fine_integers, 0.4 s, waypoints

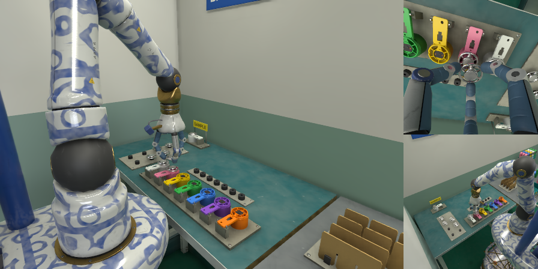R 361 168 87, 1 2 -100, 30 95 2, 38, tips 0 -27 146, 23 14 146, -23 13 146. Base. Camera -41 -468 416, 61 73 -32, 77 -64 -1
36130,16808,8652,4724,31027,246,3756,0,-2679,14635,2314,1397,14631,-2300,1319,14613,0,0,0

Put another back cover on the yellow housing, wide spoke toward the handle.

35643,10331,7517,8103,30346,93,2269,0,-2222,14515,1741,1019,14436,-1843,1068,14474,-8,-2,2
